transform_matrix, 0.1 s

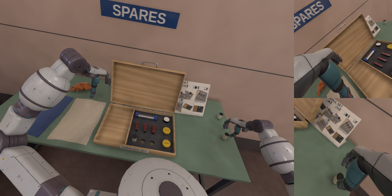R 764 -569 105, 0 0 -100, 96 27 0, 53, tips 21 21 153, 30 94 154, 6 95 155. L 680 378 382, 1 0 -100, -94 33 -1, 119, tips 21 14 152, 30 -130 154, 6 -130 154. Base. Camera 62 102 928, 74 0 -67, 11 -98 13
right matrix: -0.269 0.963 -0.001 0.764 0.963 0.269 0.005 -0.569 0.005 0.000 -1.000 0.105; gripper: 0.053; thumb: 0.021 0.021 0.153; index: 0.030 0.094 0.154; middle: 0.006 0.095 0.155
left matrix: -0.334 -0.943 0.008 0.680 -0.943 0.334 -0.003 0.378 0.000 -0.009 -1.000 0.382; gripper: 0.119; thumb: 0.021 0.014 0.152; index: 0.030 -0.130 0.154; middle: 0.006 -0.130 0.154
base: 0.000 0.000 0.000

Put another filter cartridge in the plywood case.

right matrix: -0.267 0.964 0.001 0.764 0.964 0.267 0.002 -0.573 0.002 0.001 -1.000 0.101
left matrix: -0.334 -0.943 0.008 0.680 -0.943 0.334 -0.003 0.378 0.000 -0.008 -1.000 0.382; thumb: 0.022 0.014 0.152
